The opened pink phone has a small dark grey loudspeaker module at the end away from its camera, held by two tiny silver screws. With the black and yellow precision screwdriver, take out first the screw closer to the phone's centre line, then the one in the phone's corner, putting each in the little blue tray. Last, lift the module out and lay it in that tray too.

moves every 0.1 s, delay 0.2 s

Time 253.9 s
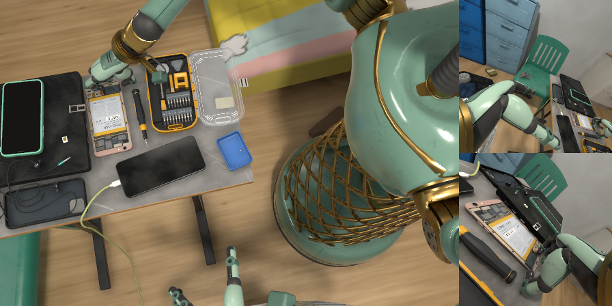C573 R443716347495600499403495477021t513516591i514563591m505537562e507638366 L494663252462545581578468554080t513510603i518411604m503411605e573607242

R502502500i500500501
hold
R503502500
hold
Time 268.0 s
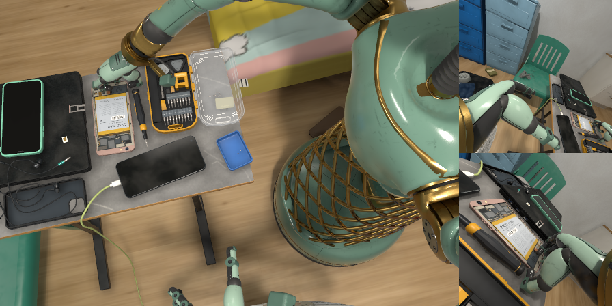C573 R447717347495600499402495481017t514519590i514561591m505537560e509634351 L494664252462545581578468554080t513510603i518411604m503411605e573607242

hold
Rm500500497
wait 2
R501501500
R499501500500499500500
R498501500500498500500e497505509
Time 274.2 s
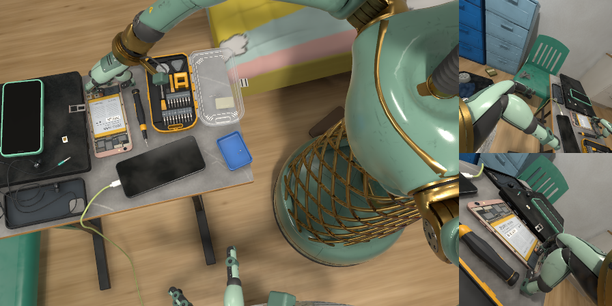C573 R443717346494600498404494474018t514518590i514561591m506537561e507637354 L494664252462545581578468554080t513510603i518411604m503411605e573607242

Rt500504499i500496499m500500497
hold
Ri501495499m500500497
hold
hold
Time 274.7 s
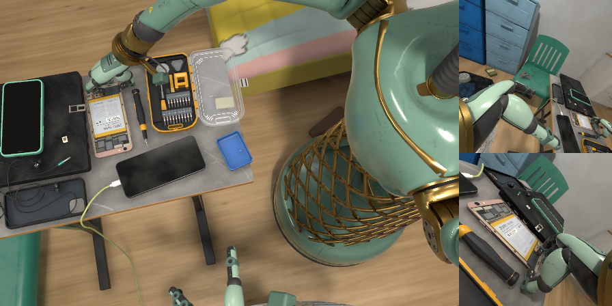C573 R443716346494600498404494474018t514518590i514561591m506537556e507637354 L494663252462545581578468554080t513510603i518411604m503411605e573606242

R503500500499500502500m500500498
R503500500499500504500e500500507
R503501501499500504500m500501498
R503500501499500503500
R502500500499500502500
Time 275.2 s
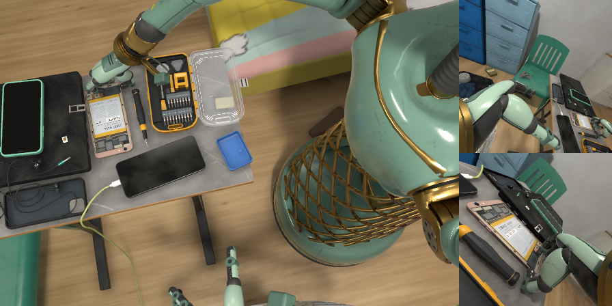C573 R443716346491600497404490475018t514519590i514561592m506537554e507636354 L494664252462545581578468554080t513510603i518411604m503411605e573607242

R502500500t500500501i500499500m500500502
Rm500499507
hold
Rt501501500m500500505
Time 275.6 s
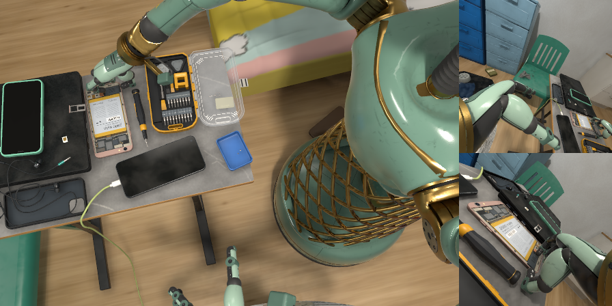C573 R443716346488599496404488475018t514519590i514561592m506538554e507636353 L494663252462545581578468554080t513510603i518411604m503411605e573607242

R502500500500500501500m500500504
R502500500499500502500i500498499
R503500500499500502500
R503500501499500503500t500502500
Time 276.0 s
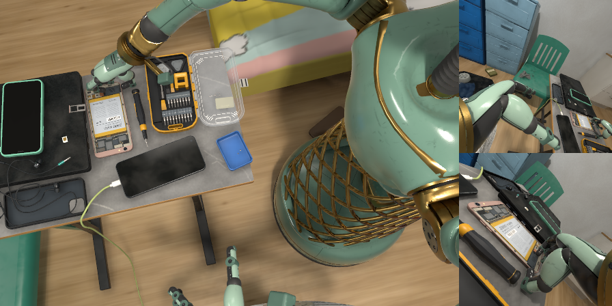C573 R443716346487599496404487475017t514519591i514561592m506537561e508636352 L494664252462545581578468554080t513510603i518411604m503411605e573607242

R503499501499500504500
R502499501500500503500
R502500500500500503500i500497499
R503500500499500504500
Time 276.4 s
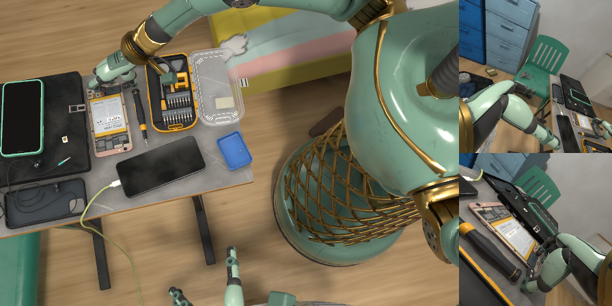C573 R444716346483598494405482475017t514518591i514561592m506537562e508636349 L494664252462545581578468554080t513510603i518411604m503411605e573607242

R503499501499500503500
R503499501499500503500t500500499i500499499
R504499501499500503500
R505499502499500503500i500500499
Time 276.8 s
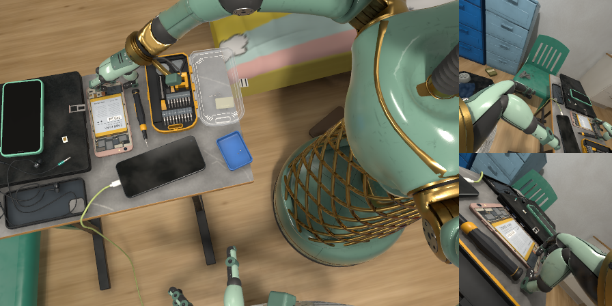C573 R444716346478597493406477475018t514518591i514560592m506537562e508637347 L494664252462545581578468554080t513510603i518411604m503411605e573607242

R506498502t499500500
R507498502500500502500t499499500
R506498502499500502500i500501500
R505497501t500499500
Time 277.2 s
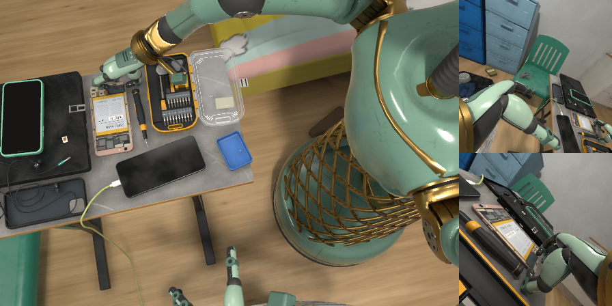C573 R446715346474596492407473476018t514518590i514561591m506537562e509636345 L494664252462545581578468554080t513510603i518411604m503411605e573607242

R505497501500500501500
R505496501i499500501
R505496502
R505497502
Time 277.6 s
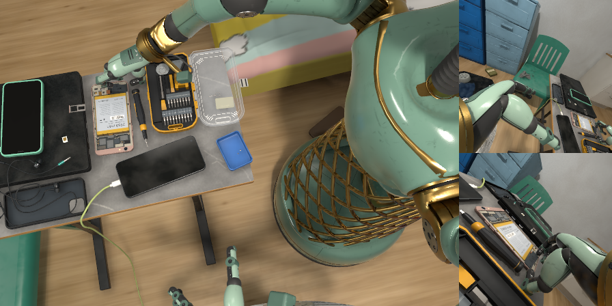C573 R448714347472596492407471476020t513517590i514562591m506537562e509634345 L494664252462545581578468554080t513510603i518411604m503411605e573607242

R505497502
R505497501i500500499
R506497501
R506498502
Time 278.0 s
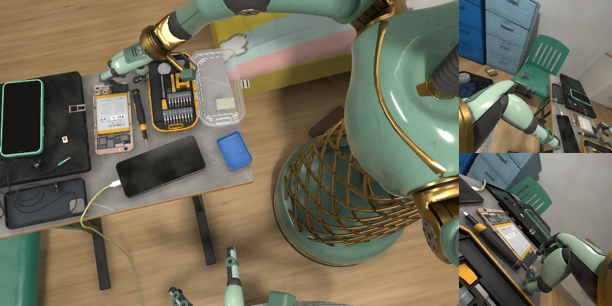C573 R450712347472596492407471476020t513517590i514562592m506537562e510633345 L494664252462545581578468554080t513510603i518411604m503411605e573607242

R506498502i500499500
R506499502
R505499502
R504500502
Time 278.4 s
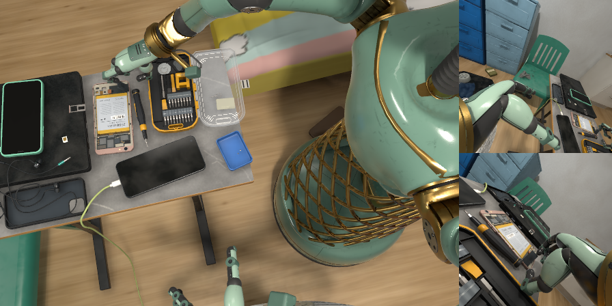C573 R452711348472596492407471476020t513517590i514562591m506537562e511631345 L494664252462545581578468554080t513510603i518411604m503411605e573607242

R503500501
Ri500499501
hold
hold
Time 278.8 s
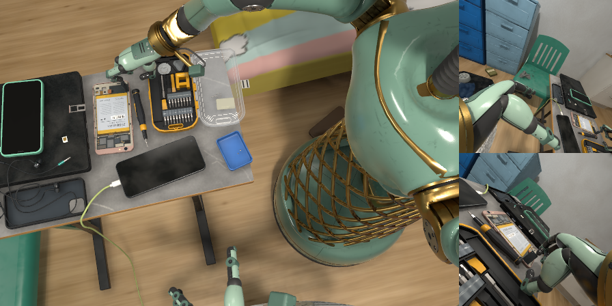C573 R453711348472596492407471476019t513517590i514562591m506537562e511631345 L494664252462545581578468554080t513510603i518411604m503411605e573607242

R502501501
R503501501
R503501501
R502501501
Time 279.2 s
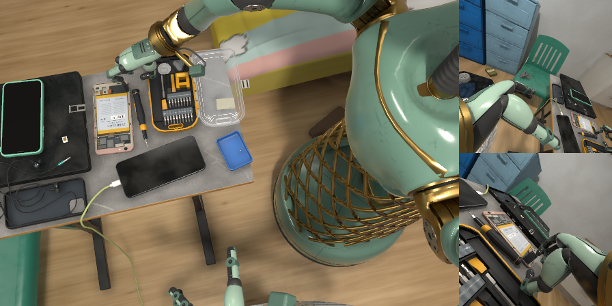C573 R454710348472596492407471476019t513517590i514562592m506537562e512630345 L494663252462545581578468554080t513510603i518411604m503411605e572607242

R502501501
hold
hold
R500500501i500501500
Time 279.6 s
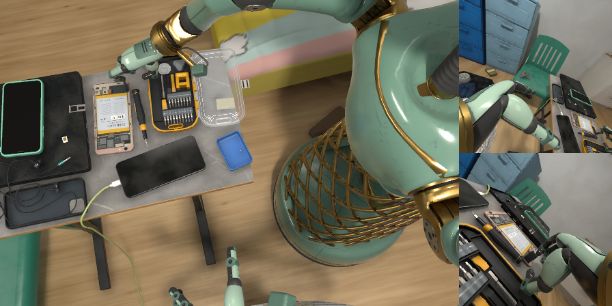C573 R454710348472596492407471475019t513517590i514561592m506537562e512630345 L494664251462545581578468554080t513510603i518411604m503411605e572607242

R500499501
hold
R501497500
R501495500
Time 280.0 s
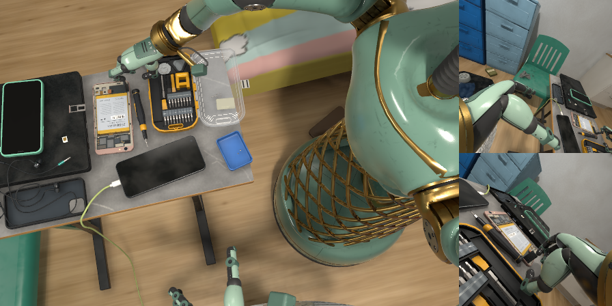C573 R454710348473596492407471476020t513517590i514562592m506537562e512630345 L494664252462545581578468554080t513510603i518411604m503411605e573607242

R501496500t501504500i501496500
R499498500500501497500t501505500i501495500
R497499499501502495500i501495500
R497499499501503494500i500495500
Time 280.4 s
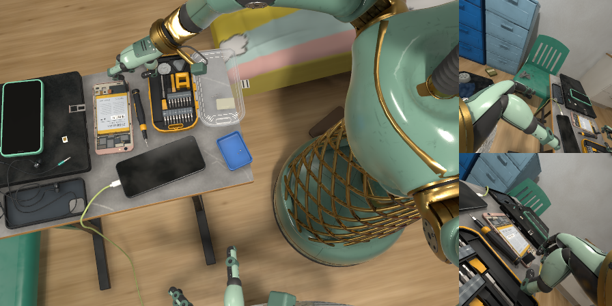C573 R454709348473596492407472476017t514519590i514560592m506537562e513628345 L494663252462545581578468554080t513510603i518411604m503411605e573607242

R497499499501503494500i500497500
R497498499501503494500t500501500
R497498498502503493500t500499500
R497499498502503493500t500501500i501497499m500500499
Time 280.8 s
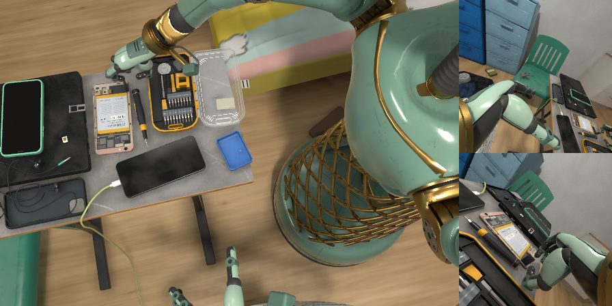C573 R453709348482598495404481479011t514522590i515555592m506537562e513627347 L494664252462545581578468554080t513510603i518411604m503411605e573607242

R497500499501503494500t500502500i500499500m499500500
R497500499501503493500i500498499
R497499499502503494500i499501500
R497498499502503495500
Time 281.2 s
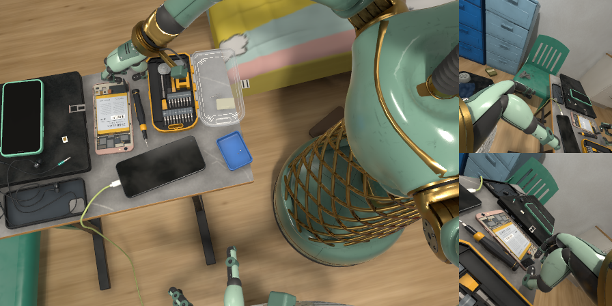C573 R451708347493600498402492483009t514523590i515553591m505537562e513626353 L494664252462545581578468554080t513510603i518411604m503411605e573607242

R498499499501503496500
R499499501
R501499500500500499500
hold
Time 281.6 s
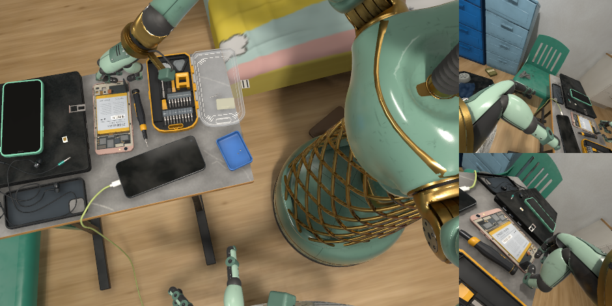C573 R450708347500600500401500488008t514525590i515554591m505537562e512627360 L494663252462545581578468554080t513510603i518411604m503411605e573607242

hold
R502506500
R502510500499500501500
R502511500
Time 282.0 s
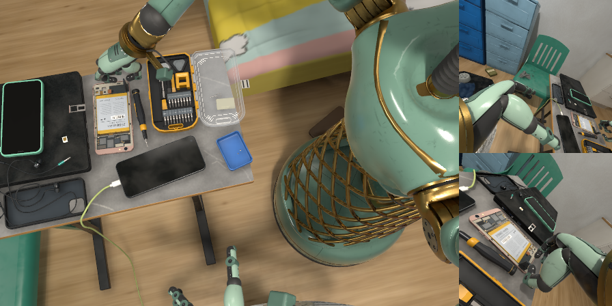C573 R450708347501600500401501488008t514525590i515554591m505537562e512627360 L494663252462545581578468554080t513510603i518411604m503411605e573607242

R502510500
R502506500
hold
hold
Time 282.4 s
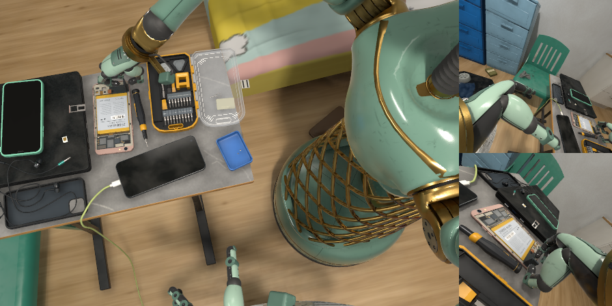C573 R450712346500600499401500488008t514525590i515554591m505537562e511629356 L494664252462545581578468554080t513510603i518411604m503411605e573607242

Rt500503500i500496500
Rt500504500
Rt500504500i500495500
Ri500495500
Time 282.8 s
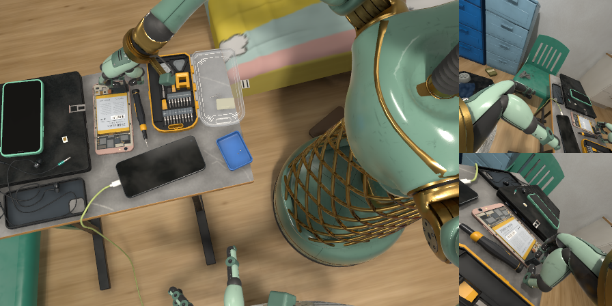C573 R450713346500600499401500488005t514526590i515552591m505537562e511629356 L494663252462545581578468554080t513510603i518411604m503411605e573607242

Ri500495500
Rt500501500i501495500
Rt500503500i501495500
Rt500504500i501495499
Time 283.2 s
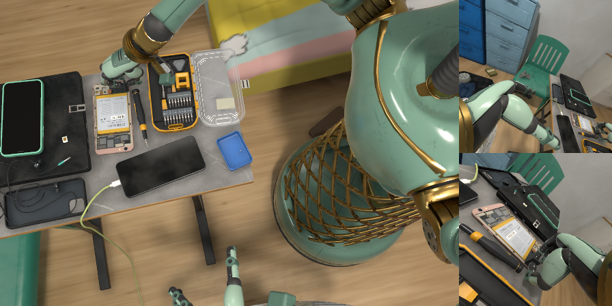C573 R450713346500600499401500488000t515529590i515547592m505536562e511629356 L494664252462545581578468554080t513510603i518411604m503411605e573607242

Rt500504500
Rt500500499i500499500
Rt500502498i500497498m501500499
Rt501503497i501495497m501500497
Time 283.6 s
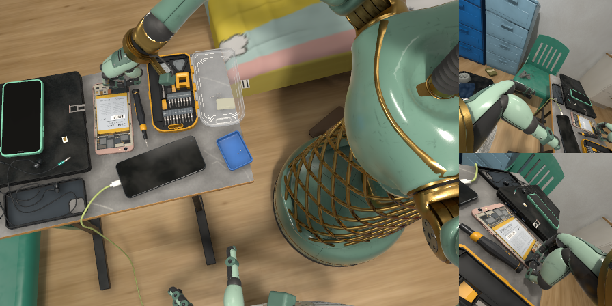C573 R450712346500600499401500488000t514531591i516544592m505537562e511629356 L494664252462545581578468554080t513510603i518411604m503411605e573607242

Rt501504498
Rm500500497
Rm500500497
hold
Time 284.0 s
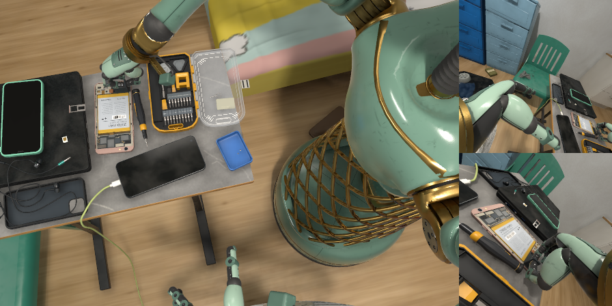C573 R450713346500600499401500488000t515532590i517543591m506537559e511629356 L494664252462545581578468554080t513510603i518411604m503411605e573607242

Rt500504499m500500497
hold
hold
Rm500500498
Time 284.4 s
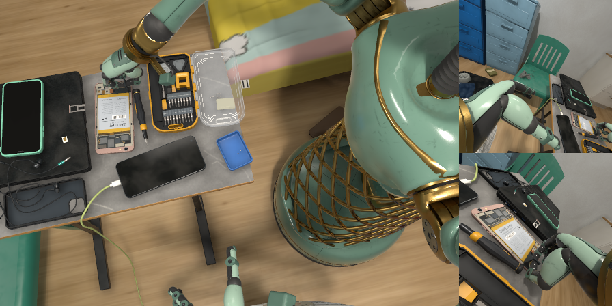C573 R450713346500600499401500488000t515532590i517543591m506537556e511629356 L494663252462545581578468554080t513510603i518411604m503411605e573607242

hold
R501500501
Rt501504498m500501499
hold
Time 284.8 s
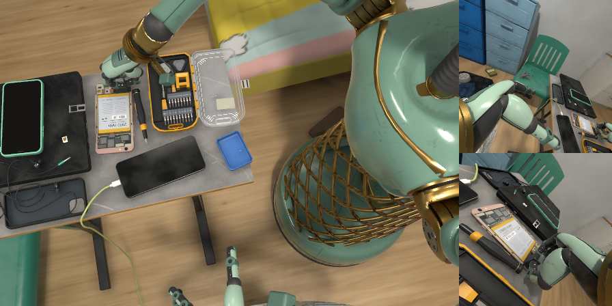C573 R450712347500600499401500488000t514532590i517543591m506537554e511629357 L494664252462545581578468554080t513510603i518411604m503411605e573607242

hold
R501498500
R501495500
R501493500
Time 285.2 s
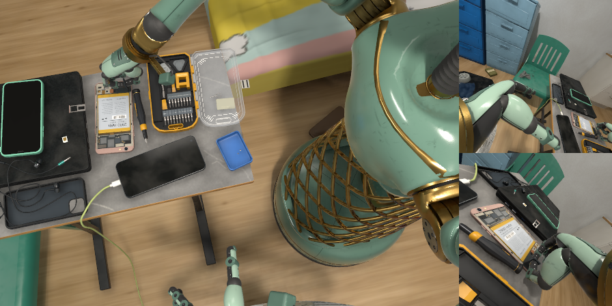C573 R450712347500600499401500488000t515532590i517543591m506538553e511629357 L494664252462545581578468554080t513510603i518411604m503411605e573607242

R502492500
R502490500
R502490500500499500500
R502494500e500501510
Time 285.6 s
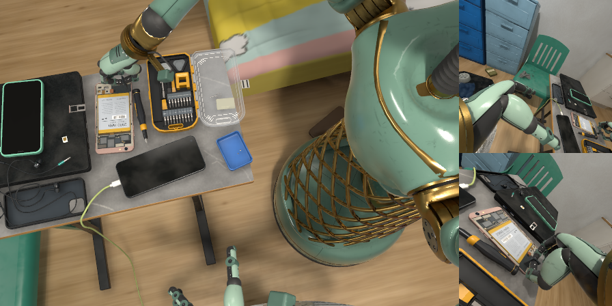C573 R450708347500600499401500488000t515532590i517543591m506538553e512627360 L494663252462545581578468554080t513510603i518411604m503411605e573607242

R501498500e499502505
Re498503502
hold
hold
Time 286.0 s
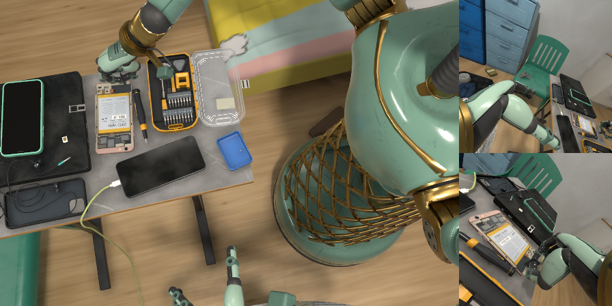C573 R450707347500600499401500487000t515532590i517543591m506538553e512627362 L494663252462545581578468554080t513510603i518411604m503411605e573607242

Re498504505
Re498505510
R502501500e498507515
Re498509518
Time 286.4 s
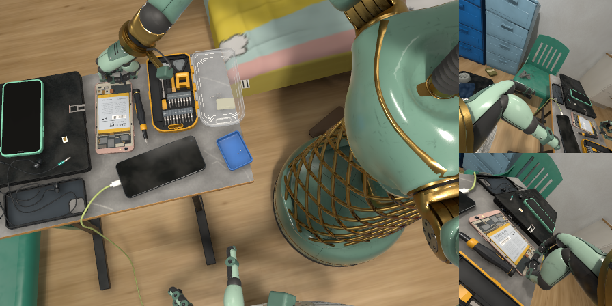C573 R450707347500600500401500487000t515532590i517543591m506538553e512627364 L494664252462545581578468554080t513510603i518411604m503411605e573607242

R503497500e500507518
R506487498e504499513
R513482494501499499500e508490505
R528488486502498498500e510483494
